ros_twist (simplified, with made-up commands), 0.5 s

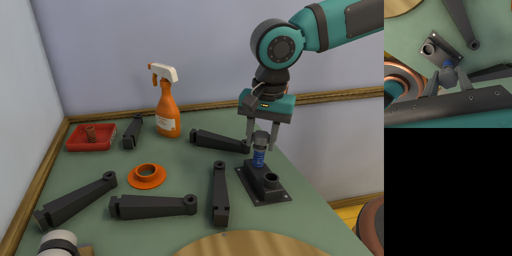R 700 0 98, 0 0 -100, 93 -38 0, 40. Camera 838 494 424, 4 -86 -50, -100 -4 -1

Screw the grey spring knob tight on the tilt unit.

twist: {linear: {x: 0.001, y: 0.000, z: 0.000}, angular: {x: 0.00, y: 0.00, z: -1.48}}
gripper: {position: 0.030}
